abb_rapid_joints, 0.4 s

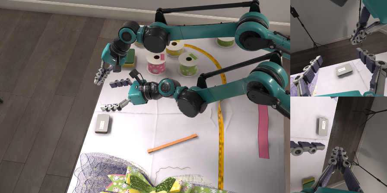R joints 7 73 106 13 62 76, 907 -232 184, 49 14 -86, 87 3 50, 0. L joints -29 72 135 134 -33 51, 857 -159 178, 92 -6 -38, -6 -100 0, 108. Torso joints 202. Camera 478 980 1448, 14 -67 -73, -98 -18 -2
T_ROB_R: MoveAbsJ [6.8,73.5,106.1,13.1,61.9,75.7], vmax, fine, tool0;
T_ROB_R: g_MoveTo 0.0;
T_ROB_L: MoveAbsJ [-28.6,72.1,134.7,133.7,-32.7,51.3], vmax, fine, tool0;
T_ROB_L: g_MoveTo 108.0;
Set_torso [201.8];

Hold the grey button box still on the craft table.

T_ROB_R: MoveAbsJ [6.7,73.8,106.5,13.0,61.9,75.8], vmax, fine, tool0;
T_ROB_L: MoveAbsJ [-28.6,72.6,135.0,133.7,-32.7,51.3], vmax, fine, tool0;
Set_torso [163.3];
